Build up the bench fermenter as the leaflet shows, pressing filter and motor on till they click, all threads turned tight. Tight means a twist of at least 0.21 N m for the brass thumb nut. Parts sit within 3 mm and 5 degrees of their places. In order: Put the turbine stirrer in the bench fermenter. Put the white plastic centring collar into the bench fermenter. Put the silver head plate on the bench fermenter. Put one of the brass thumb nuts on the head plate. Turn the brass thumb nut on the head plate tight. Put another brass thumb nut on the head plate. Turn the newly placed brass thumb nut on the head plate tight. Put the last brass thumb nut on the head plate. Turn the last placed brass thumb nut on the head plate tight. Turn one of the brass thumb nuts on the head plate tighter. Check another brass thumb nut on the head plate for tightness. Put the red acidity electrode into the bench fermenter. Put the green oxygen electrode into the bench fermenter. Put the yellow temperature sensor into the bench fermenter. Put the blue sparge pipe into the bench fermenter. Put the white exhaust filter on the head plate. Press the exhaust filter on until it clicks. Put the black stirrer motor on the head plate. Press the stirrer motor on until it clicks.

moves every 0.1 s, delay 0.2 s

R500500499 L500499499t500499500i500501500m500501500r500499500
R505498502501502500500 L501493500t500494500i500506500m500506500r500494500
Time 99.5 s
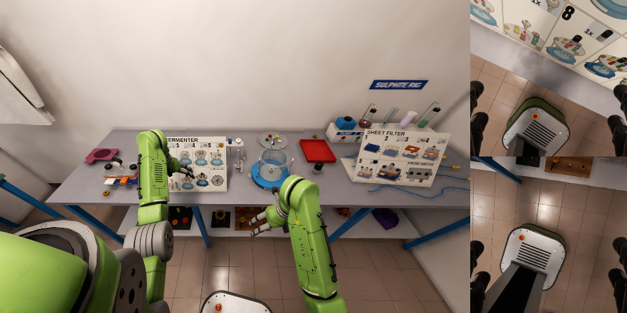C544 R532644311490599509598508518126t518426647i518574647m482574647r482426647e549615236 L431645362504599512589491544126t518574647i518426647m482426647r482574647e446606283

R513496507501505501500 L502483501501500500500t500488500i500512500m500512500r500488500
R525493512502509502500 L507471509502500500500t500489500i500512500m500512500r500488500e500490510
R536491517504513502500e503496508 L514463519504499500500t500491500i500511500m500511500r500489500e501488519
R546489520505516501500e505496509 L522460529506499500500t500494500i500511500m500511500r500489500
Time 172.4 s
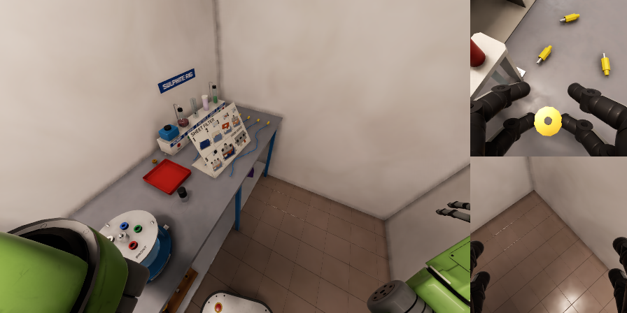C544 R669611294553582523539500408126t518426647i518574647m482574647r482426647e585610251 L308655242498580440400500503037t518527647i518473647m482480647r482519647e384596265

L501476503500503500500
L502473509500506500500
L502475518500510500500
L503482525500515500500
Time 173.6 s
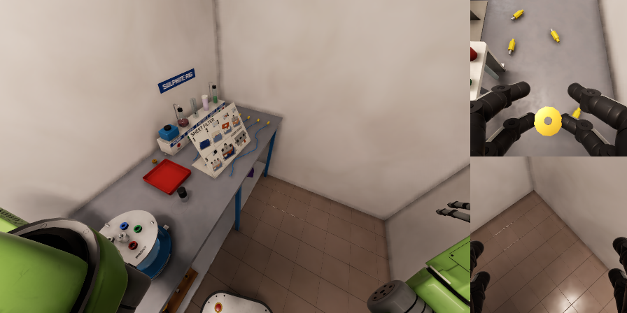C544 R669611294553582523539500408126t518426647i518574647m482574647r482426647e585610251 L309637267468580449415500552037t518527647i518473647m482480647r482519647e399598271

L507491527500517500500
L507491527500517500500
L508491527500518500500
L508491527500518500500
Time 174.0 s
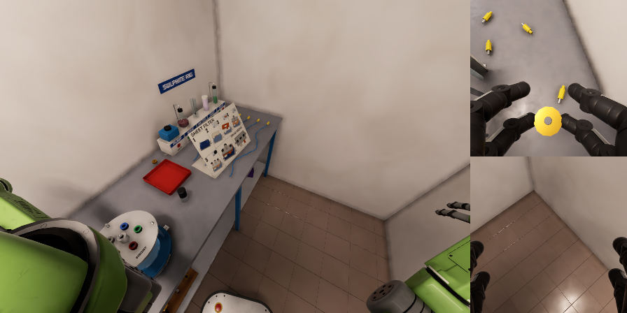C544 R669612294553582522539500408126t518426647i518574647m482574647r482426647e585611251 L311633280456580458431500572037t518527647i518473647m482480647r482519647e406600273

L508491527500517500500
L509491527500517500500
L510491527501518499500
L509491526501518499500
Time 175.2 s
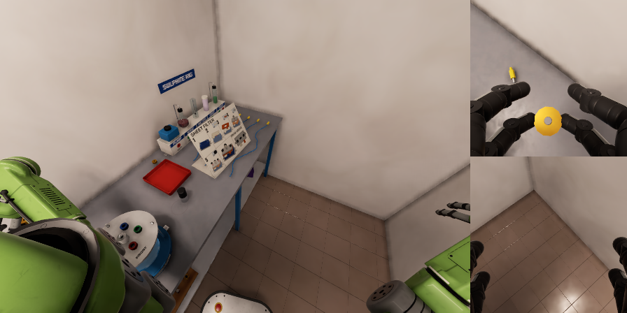C544 R669612294553582523539500408126t518426647i518574647m482574647r482426647e585611250 L319626308441580489482500598037t518527647i518473647m482480647r482519647e417602275

B509492511
B516486519
B523481526
B530476534
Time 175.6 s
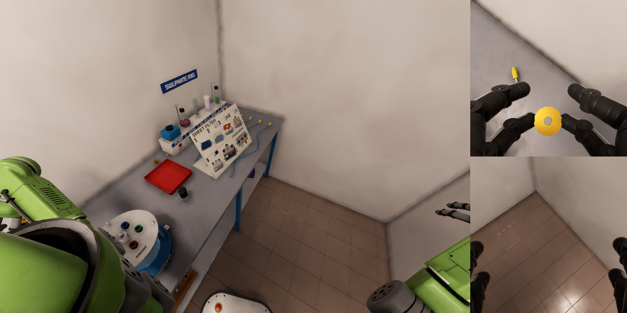C544 R669611294553582523539500408126t518426647i518574647m482574647r482426647e586611250 L320626308441580489482500598037t518527647i518473647m482480647r482519647e418602276

B536472541
B541468547
B545464552
B549461556
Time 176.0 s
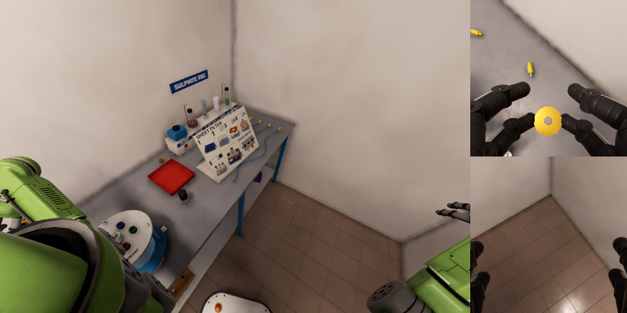C544 R669612294553582523539500408126t518426647i518574647m482574647r482426647e585611251 L319626308441580489482500598037t518527647i518473647m482480647r482519647e417602275

B553459560
B555458562
B557457565
B557456565
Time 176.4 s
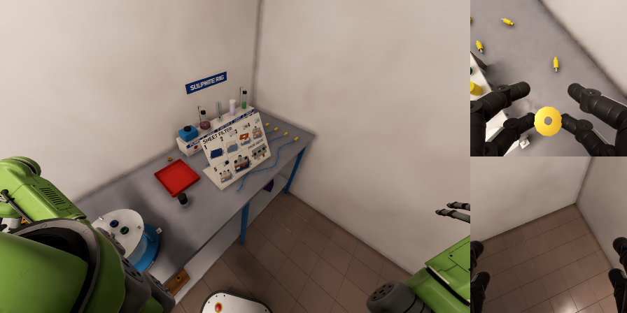C544 R669611294553582523539500408126t518426647i518574647m482574647r482426647e585611251 L319626308441580489482500598037t518527647i518473647m482480647r482519647e417602276

B557456565
B556457563
B554459561
B550461557
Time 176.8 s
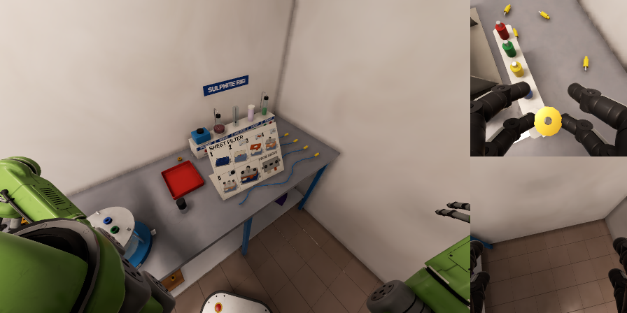C544 R669612294553582523539500408126t518426647i518574647m482574647r482426647e582610246 L319626308441580489482500598037t518527647i518473647m482480647r482519647e414602274

B546464553
B542467548
B537471542
B531475536
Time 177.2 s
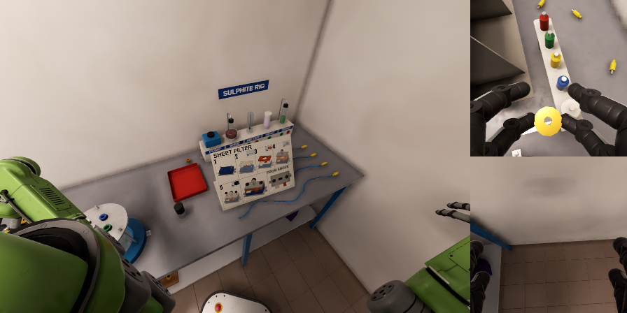C544 R668612294553582522539500408126t518426647i518574647m482574647r482426647e584610250 L319626307441580489482500598037t518527647i518473647m482480647r482519647e416602274

B525480529
B518485521
B511491513
B504496506
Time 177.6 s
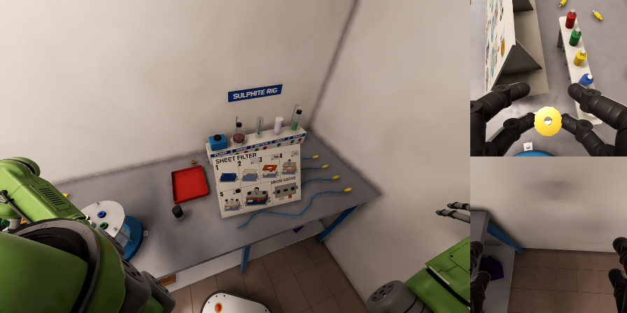C544 R668612293553582522539500408126t518426647i518574647m482574647r482426647e583610248 L319626307441580489482500598037t518527647i518473647m482480647r482519647e415602273

hold
hold
hold
hold
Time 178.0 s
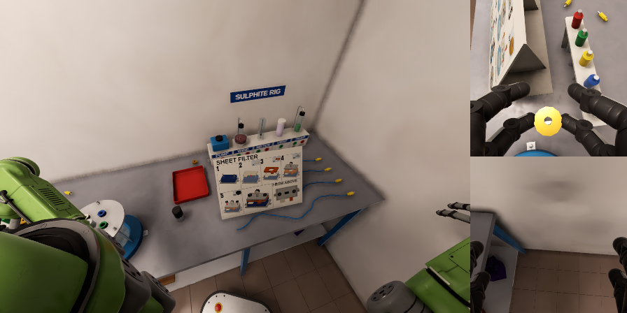C544 R669611293553582523539500408126t518426647i518574647m482574647r482426647e585610250 L319626307441580489482500598037t518527647i518473647m482480647r482519647e417602274

hold
hold
hold
hold
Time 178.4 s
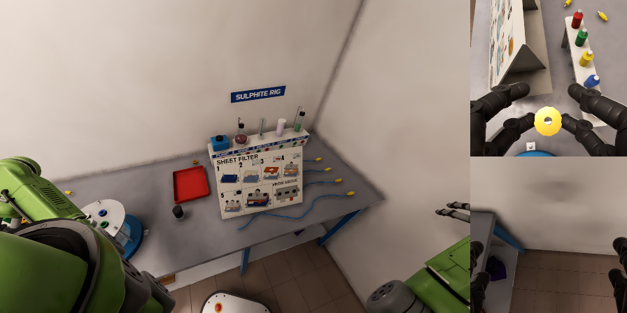C544 R669612294553582522539500408126t518426647i518574647m482574647r482426647e585610250 L319626308441580489482500598037t518527647i518473647m482480647r482519647e416602274

hold
hold
hold
hold
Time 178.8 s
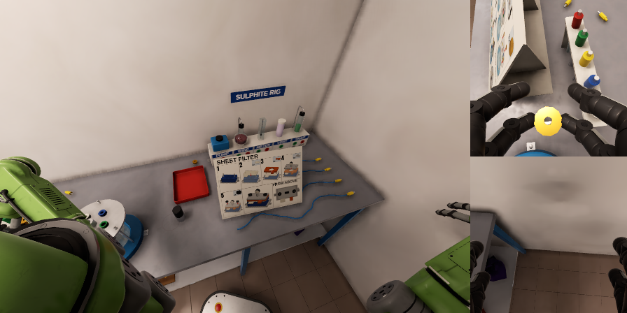C544 R669611294553582523539500408126t518426647i518574647m482574647r482426647e585611251 L319626308441580489482500598037t518527647i518473647m482480647r482519647e417602275

hold
hold
hold
L505499503500503500500
L511498508500507500500
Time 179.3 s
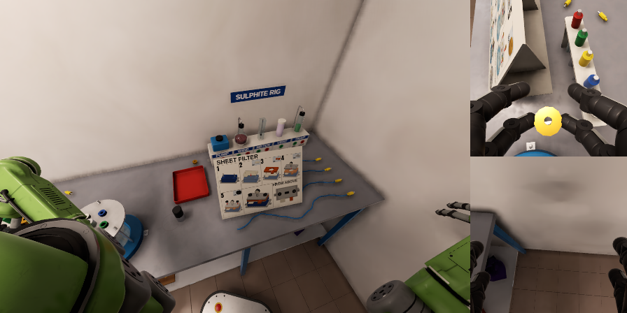C544 R669612294553582523539500408126t518426647i518574647m482574647r482426647e585611250 L319626308441580489482500598037t518527647i518473647m482480647r482519647e417602275

L517497513500511500500
L521496515500514500500
L524496517500517500500
L526497517500517500500
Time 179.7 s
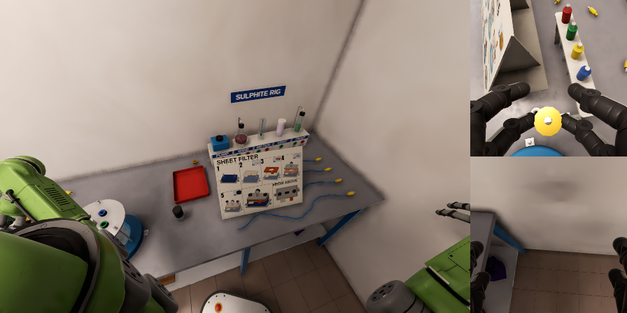C544 R669611294553582523539500408126t518426647i518574647m482574647r482426647e585611250 L324625312440580496494500600037t518527647i518473647m482480647r482519647e422604273

Re500499500 L526498517501517499500e514509494
Re500498500 L525498516501517499500e512511495
L525498515500517499500
L525498515500517500500
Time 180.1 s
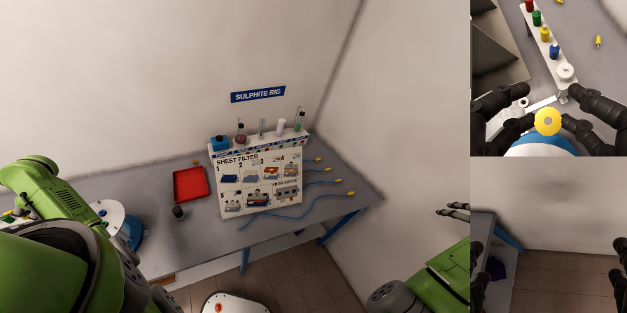C544 R669611294553582523539500408126t518426647i518574647m482574647r482426647e585610251 L334624320440580509516500599037t518527647i518473647m482480647r482519647e426606271

L526499514500517500500
L526500512500517499500
L526500511500517499500
L526502511500517500500
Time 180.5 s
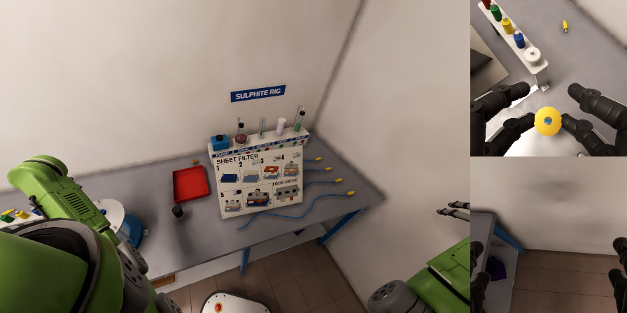C544 R669611294553582523539500408126t518426647i518574647m482574647r482426647e585609250 L346623328445580525543501590037t518527647i518473647m482480647r482519647e433609267

L524504510501516500500
L521507508501514499500
L513511504500509499500
L505513501
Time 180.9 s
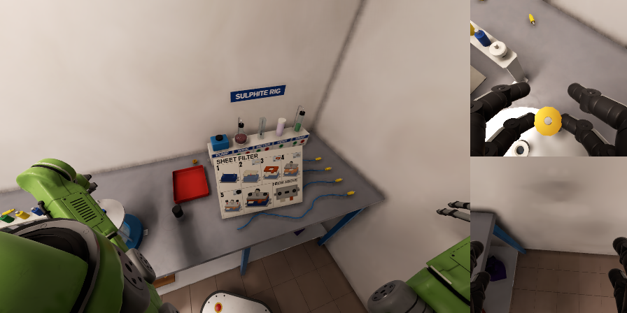C544 R669611294553582523539500408126t518426647i518574647m482574647r482426647e585609250 L357624333453579538563500578037t518527647i518473647m482480647r482519647e438611264

L500509500500501500500
hold
hold
L500499498
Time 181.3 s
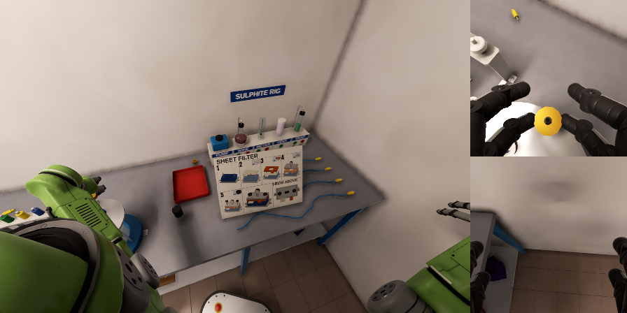C544 R669611294553582523539500408126t518426647i518574647m482574647r482426647e585609250 L359628334455580540567500574037t518527647i518473647m482480647r482519647e439612263

L500500498
L500503498
L499507498
Re500499500 L499508499e499509500
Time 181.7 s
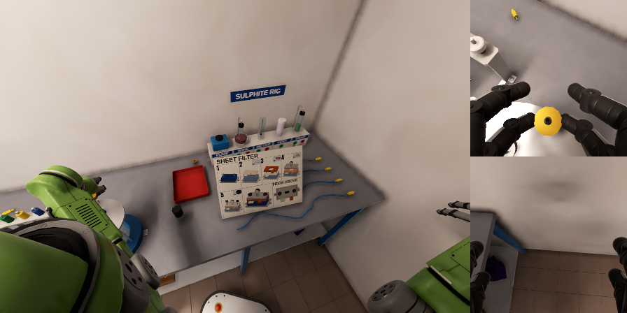C544 R669611294553582523539500408126t518426647i518574647m482574647r482426647e585609250 L359629334455580541568500574037t518527647i518473647m482480647r482519647e439613263

L499507499
L499506499
L500506499
L500507498
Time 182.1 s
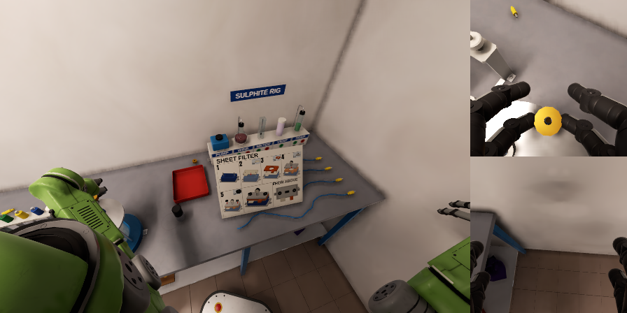C544 R669610294553582523539500408126t518426647i518574647m482574647r482426647e585608250 L359631334455580541567500574037t518527647i518473647m482480647r482519647e439614263

L500506498
L500503499
hold
hold
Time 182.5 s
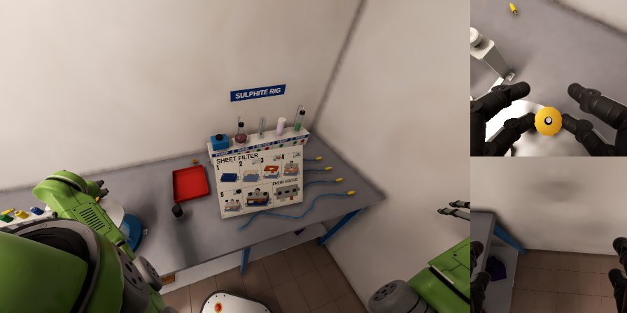C544 R669610294553582523539500408126t518426647i518574647m482574647r482426647e585608250 L359634334455580541567500574037t518527647i518473647m482481647r482519647e440615262

Lm500508497r500491497
Lm500500501r500499500
L500501498496500495500m500499500r500501500
L500503497488500487500t500499500i500501500e477483521
L500503498482500481500t500498500i500502500e464476531
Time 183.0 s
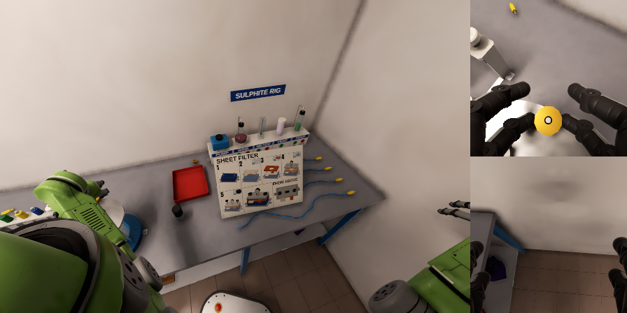C544 R669610294553582523539500408126t518426647i518574647m482574647r482426647e585608250 L359634334456580540567500574037t518527647i518473647m482479648r482520647e440615262

Re501501501 L500503499480500478500e477485521
L500503499480500478500r500498500
L500502499480500478500m500497500r500503500
L501499499484500482500m500495500r500504500
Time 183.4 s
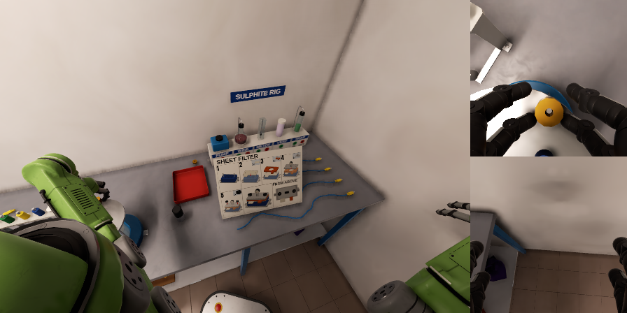C544 R669611294553582523539500408126t518426647i518574647m482574647r482426647e585609250 L361638332484598514568500574034t518525647i518475647m482480647r482521647e424605276

Lm500496500
L501500498498500497500
Le502492498
Re500501500 L501499498e502492499
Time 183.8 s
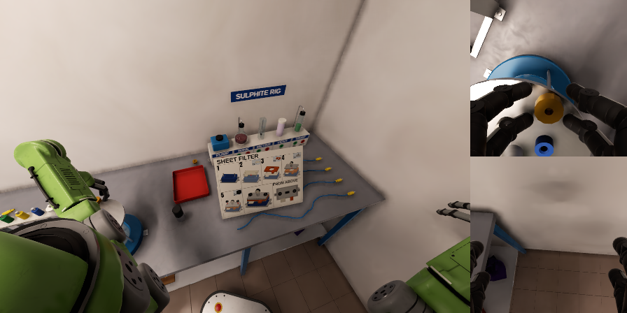C544 R669611294553582523539500408126t518426647i518574647m482574647r482426647e585609250 L362638332501600500568500574033t518525647i518475647m482476647r482524647e417595282

hold
hold
hold
hold
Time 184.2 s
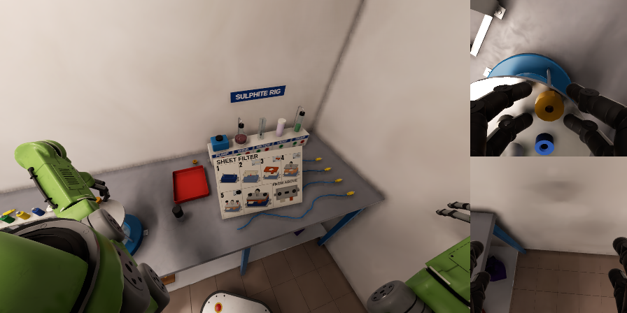C544 R669611294553582523539500408126t518426647i518574647m482574647r482426647e585610250 L361638332501600500568500574033t518525647i518475647m482475647r482525647e417593282

L500499499500477500500t500498500i500502500m500502500r500498500
L500499499500454500500t500497499i500504499m500505499r500495499
L500499499500444500500t500492498i500511497m500512497r500488497
L500499499500443500500t500499500i500501500m500501500r500499500
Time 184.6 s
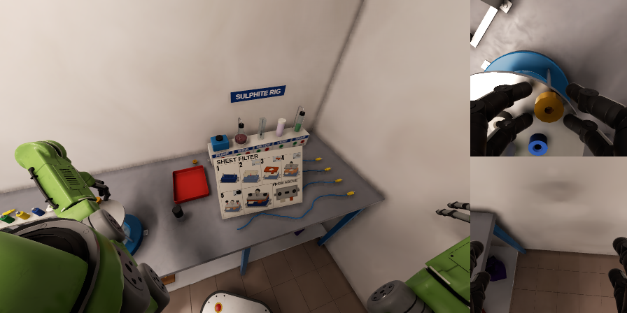C544 R669611294553582523539500408126t518426647i518574647m482574647r482426647e585610250 L362638332501600500541500591030t518523647i518477647m482477647r482523647e417595282

Re500501500 L500499499500443500500e499504501
L500499499500443500500e500500500
L500499499499443500500m500497500r500503500e500499500
L501500499499443500500t500501500e500500501
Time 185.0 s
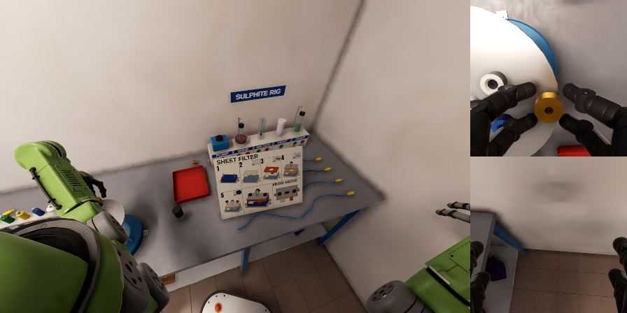C544 R669611294553582523539500408126t518426647i518574647m482574647r482426647e585610250 L361638332500600500459500591027t518522646i518479646m482479647r482521647e417598282

L500499499500443500500m500499500r500501500e500500500
L500499499500443500500e499501500
L500499499500443500500e499501500
L500500499500444500500e499500500
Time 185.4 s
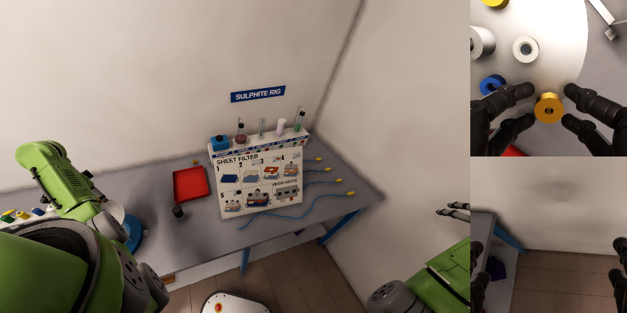C544 R669611294553582523539500408126t518426647i518574647m482574647r482426647e585610250 L362638332500600500405500530028t518523647i518478646m482478647r482522647e417597283

L500499499500443500500e499499500
L500499499500443500500e499499500
L500499499500443500500e499500500
L500500499500443500500e499501500
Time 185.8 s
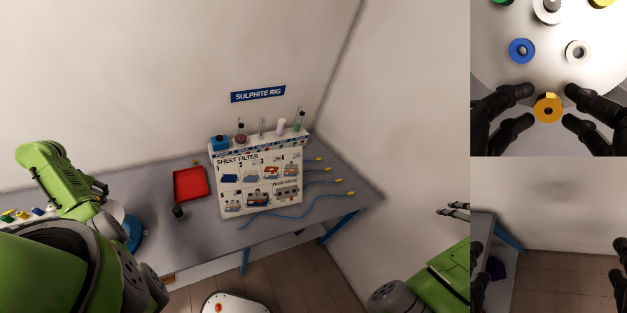C544 R669611294553582523539500408126t518426647i518574647m482574647r482426647e585610250 L362638332500600500409500459029t518523647i518478646m482477647r482523647e417597283

L500500499500443500500e499500500
L500499499500443500500e499499500
L500499498500443500500e499499500
L500499498500443500500e499501500
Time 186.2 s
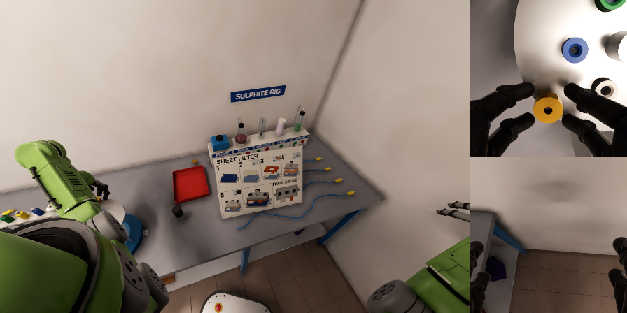C544 R669611294553582523539500408126t518426647i518574647m482574647r482426647e585610250 L361638332500600500479500402029t518523647i518478646m482477647r482523647e417597283

L500499499500443500500e499501500
L501499499500443500500e499500500
L501500499500443500500e500499500
L500500499500443500500
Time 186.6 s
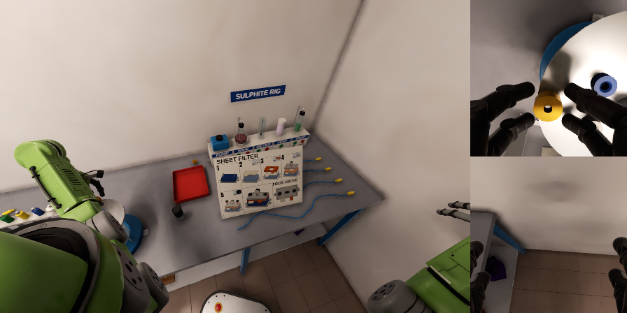C544 R669611294553582523539500408126t518426647i518574647m482574647r482426647e585610251 L361638332500600500559500419029t518523647i518478646m482477647r482523647e416597283

L500499499501443500500e498507501
L500499499500443500500
L501500499500443500500
L500499499500447500500
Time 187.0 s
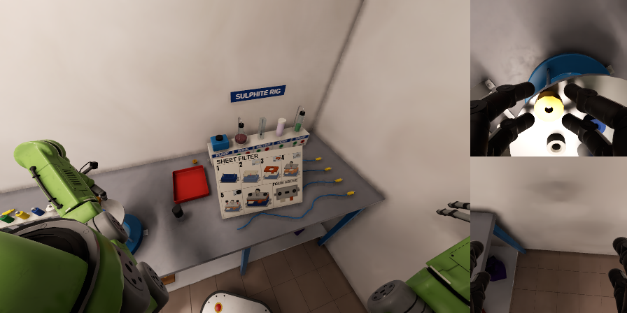C544 R669611294553582523539500408126t518426647i518574647m482574647r482426647e585610251 L362638332501600500599499490029t518523647i518478646m482477647r482523647e416599283

L500500499500467500500
L500499499500488500500
hold
hold
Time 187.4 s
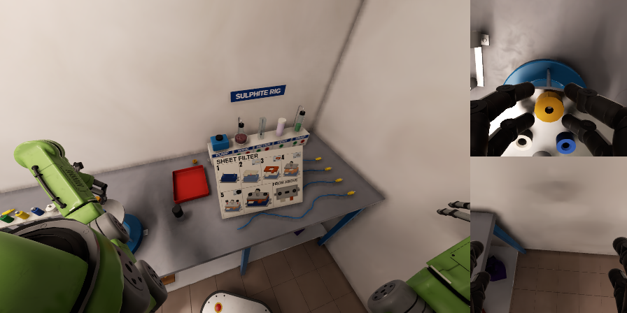C544 R669610294553582523539500408126t518426647i518574647m482574647r482426647e585610251 L361638332501600500592500539029t518523647i518478646m482477647r482523647e415602284

Lt500497500i500502500m500503500r500497500
Lt500495500i500505500m500505500r500495500
Lm500505500r500495500
Lt500495500i500505500m500505500r500495500
Lt500495500i500505500m500505500r500495500
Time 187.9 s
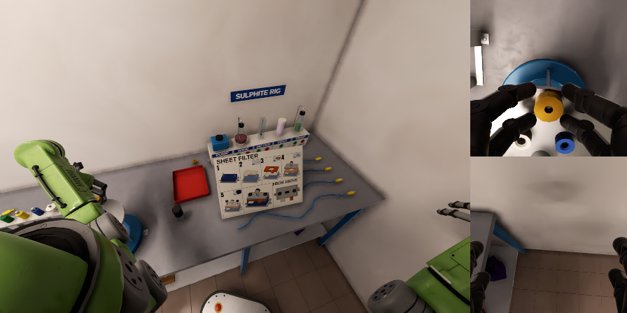C544 R669611294553582523539500408126t518426647i518574647m482574647r482426647e585610251 L362638332501600500592500539021t518518647i518481646m482481647r482519647e415602284

Lt500495500i500505500m500505500r500495500
Lt500495500i500505500m500505500r500495500
Lt500498500i500502500m500502500r500498500
Lt500493497i500510496m500510496r500490496
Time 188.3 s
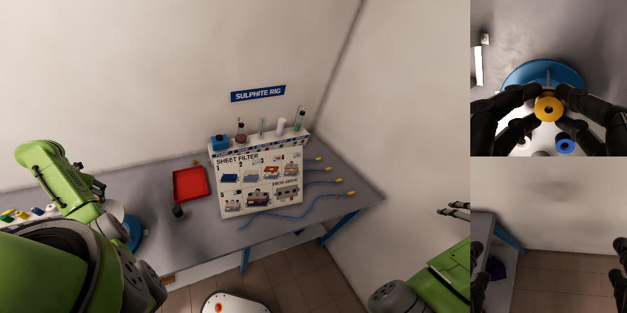C544 R669611294553582523539500408126t518426647i518574647m482574647r482426647e585610250 L362638332501600500592500539010t518513647i518487647m482487647r482513647e415602284

Lt500485493i500521490m500521490r500479490
L500500498500504500500t500490496i500513494m500514494r500487494
L500499498500524500500t500492497i500512495m500511495r500489495
L500499498501546500500t500492497i500513494m500512495r500487494
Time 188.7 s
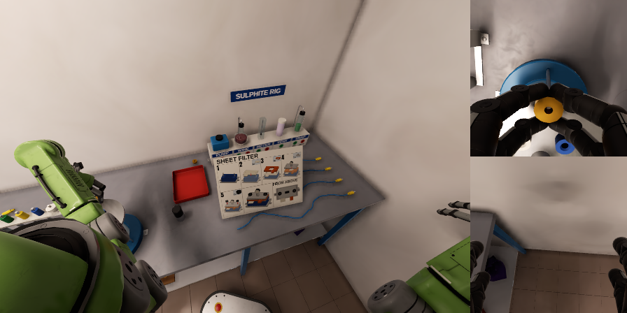C544 R669610294553582523539500408126t518426647i518574647m482574647r482426647e585610250 L362638332501600500592500539000t519507644i518493644m482494644r482507644e415602284

L501499499501557500500i500514494m500513494r500486494
L501499499500560500500t499492496
L500499498500560500500
L500499498500560500500t499495498i500511495m500509496r500489496
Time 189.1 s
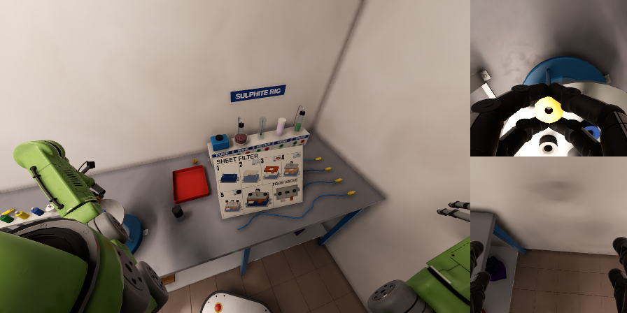C544 R669610294553582523539500408126t518426647i518574647m482574647r482426647e585610250 L362638332501600500597500474000t519505644i518493645m482494644r482507644e416600283

L501499498501560500500t499497499i500508497m500506498r500493497
L501499498501560500500t499499500i500505498m500503499r500496498
L500499498500560500500t499500500i500504499m500502500r500498499
L500499499500559500500t499501501i500503499m500501500r500499500
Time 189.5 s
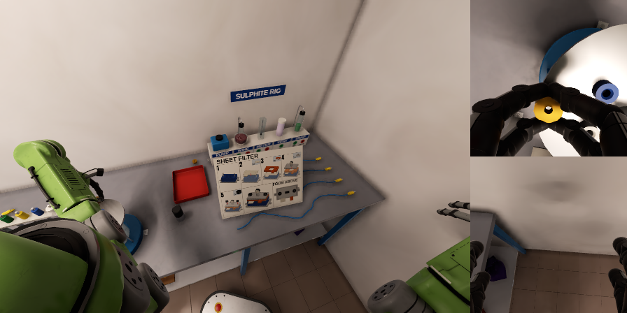C544 R669611294553582523539500408126t518426647i518574647m482574647r482426647e585610250 L361638332500600500541500409000t519505645i518493645m482495644r482506645e417596282

L501499499500560500500t499502501i500502500m500500501r500500501
L501500498500560500500i500501500m500499501e501495499
L500500498500560500500t499502500m500498500r500501500e501500500
L500500498500560500500m500498500e500500500
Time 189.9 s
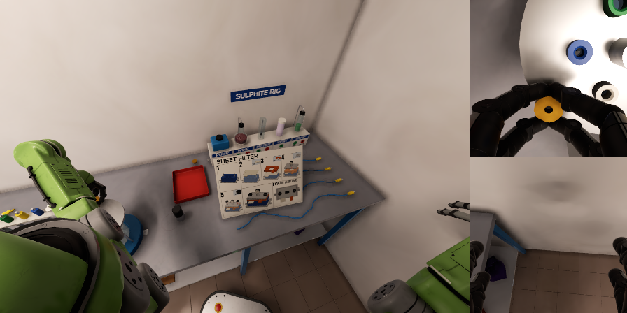C544 R669611294553582523539500408126t518426647i518574647m482574647r482426647e585610250 L361638332500600500456500410000t519506645i518492646m482494645r482507646e418591282

L500500498500559500500i500500499r500501500e500500500
L501500498500560500500t500501501e500501500
L501500498500560500500e500502500
L500500498500560500500t500499500i500503499m500501500r500498499e500500500
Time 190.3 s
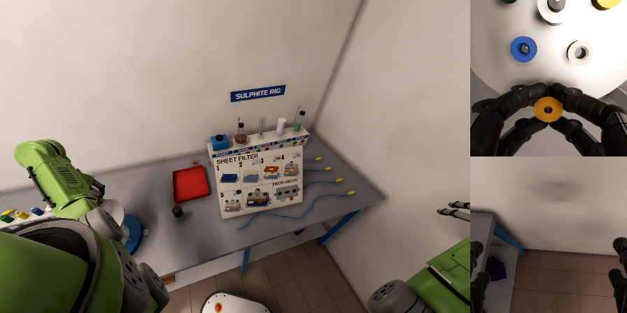C544 R669610294553582523539500408126t518426647i518574647m482574647r482426647e585610250 L361638332500600500403500476000t519508645i518491646m482493645r482508646e418591282

L500500498500559500500e500500500
L500500498500560500500t499500500i500502500m500500501r500499500e500501500
L500500498501560500500i500501500m500499500e500502500
L500500498501560500500t499501500e500500500
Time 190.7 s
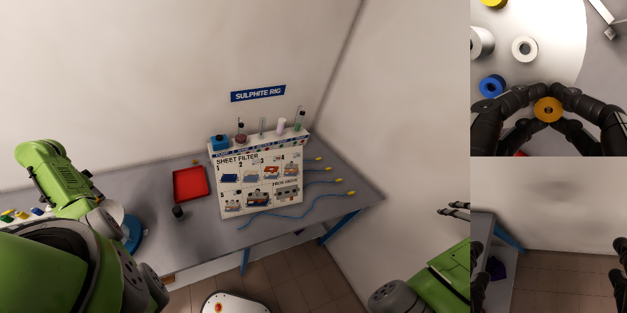C544 R669610294553582523539500408126t518426647i518574647m482574647r482426647e585610250 L361638332500600500420500559000t519508646i518492645m482494645r482508646e418591282

L500500498500560500500m500498501r500499500e500500500
L500500499500560500500i500500501e500500501
L500500499500560500500i500499500e500501501
L500500499500559500500e500500500
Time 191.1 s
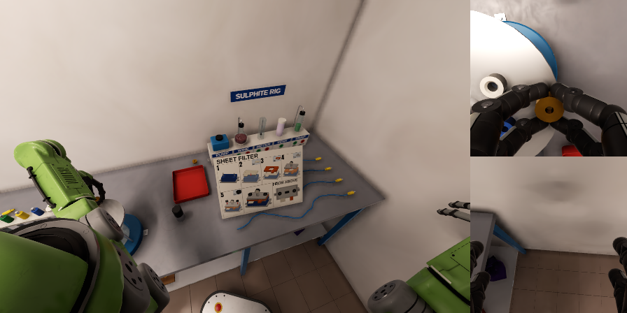C544 R669610294553582523539500408126t518426647i518574647m482574647r482426647e585610250 L362638332500600500506500600001t519509646i518492646m482493646r482509646e418591282

L500500499501560500500r500499500e500500500
L500500499501556500500
L500500498500535500500r500501500
L500500498500514500500r500500499
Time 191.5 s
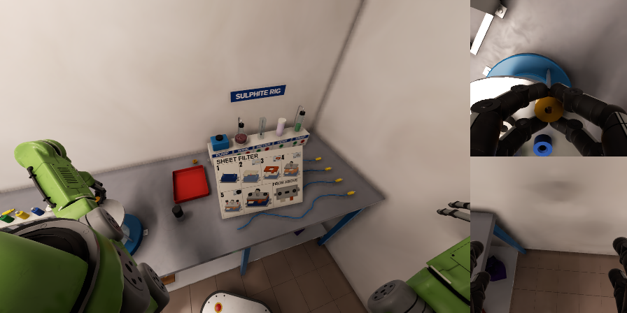C544 R669611294553582523539500408126t518426647i518574647m482574647r482426647e585610250 L361638332500600500573500568001t519509646i518491646m482493646r482509646e418591282

Lr500499500
Li500501500
Li500502500m500500499r500498500
Lt500502500i500499500m500497500r500501500
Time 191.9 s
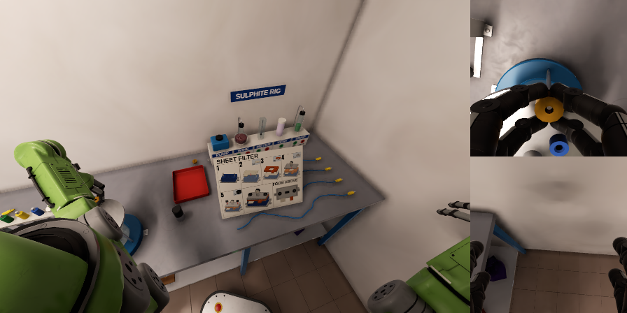C544 R669611294553582523539500408126t518426647i518574647m482574647r482426647e585610250 L361638332501600500586500551001t519509646i518491646m482493646r482509646e418590281

Lt500507501i500493501m500492501r500507500
Lt500510501i500489501m500489501r500510500
Lt500510501i500490501m500490501r500510501
Lr500506500
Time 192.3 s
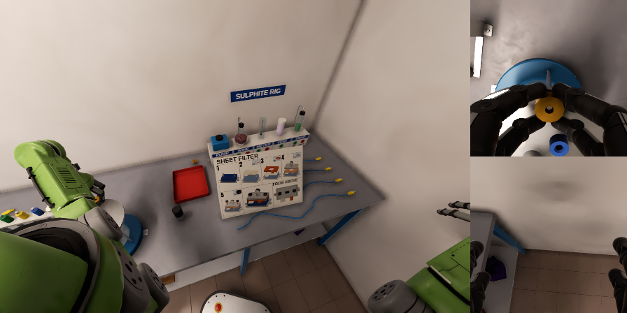C544 R669611294553582523539500408126t518426647i518574647m482574647r482426647e585610250 L361638332501600500586500551008t519513646i518488646m482488646r482512646e418590281

Lt500502500
Lm500499500
L500499500500496500500
L500499499500475500500
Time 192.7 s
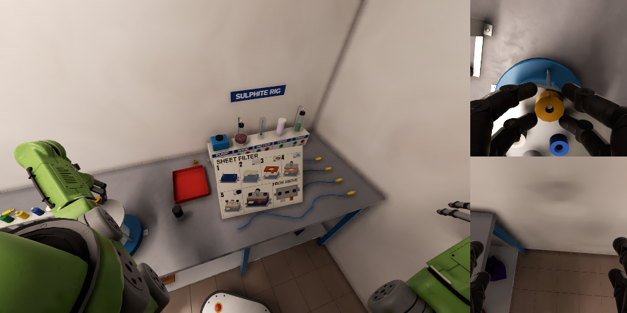C544 R669611294553582523539500408126t518426647i518574647m482574647r482426647e585610251 L361638332501600500586500551024t519520647i518480647m482481647r482519646e418590281

L500499499500453500500
L500500499500443500500
L500499499500441500500
L501500499500440500500
